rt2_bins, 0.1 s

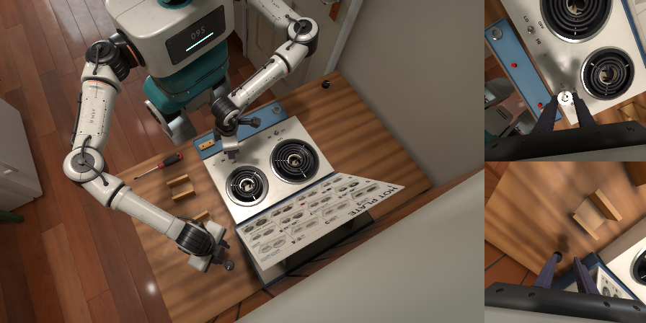R 610 -338 854, 19 11 -98, -39 92 3, 41. L 368 -89 893, 0 1 -100, 84 -54 -1, 38. Base. Camera 713 -324 1809, -29 24 -93, 67 75 -1

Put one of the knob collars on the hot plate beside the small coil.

0 134 126 121 128 127 133 174 128 126 127 128 128 132 198 128 128 128
